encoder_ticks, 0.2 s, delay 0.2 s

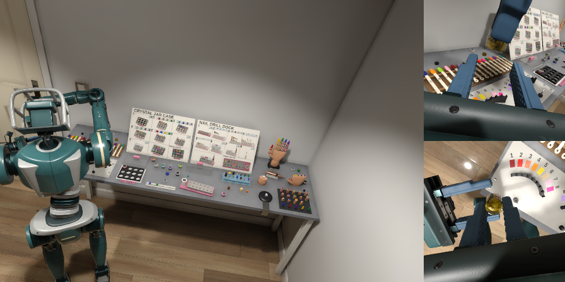R joints 115 7 -95 98 -72 84 -104, 380 57 238, 12 2 -99, 24 -97 1, 22. L joints 48 68 -74 126 3 20 60, 375 67 187, 25 -97 1, -97 -25 1, 44. Torso joints 334. Base. Camera -1126 -121 1369, 66 -41 -63, -41 -90 16
3358,2128,971,3165,1223,3003,861,22,2595,2823,1207,3486,2084,2272,2734,44,334,0,0,2048

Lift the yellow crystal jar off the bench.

3354,2115,976,3169,1221,2994,870,0,2596,2823,1207,3487,2084,2272,2734,44,334,0,0,2048
